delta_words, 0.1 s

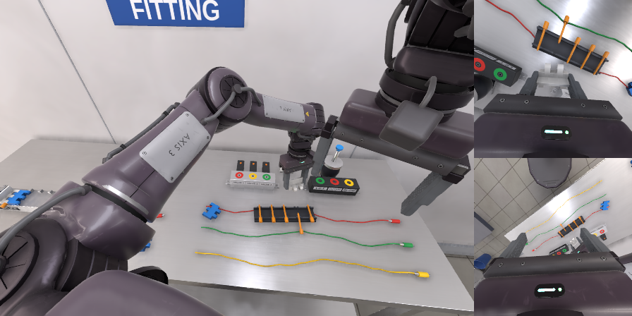R 173 226 183, 0 100 0, -82 0 57, 110. L 203 562 461, 5 98 -17, -95 0 -31, 56. Base. Camera 669, 0 69 72, 100 0 0

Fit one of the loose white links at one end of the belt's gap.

R right 1 near 1 tipaway 0 L right 1 tipaway 0 close 9 B499502502
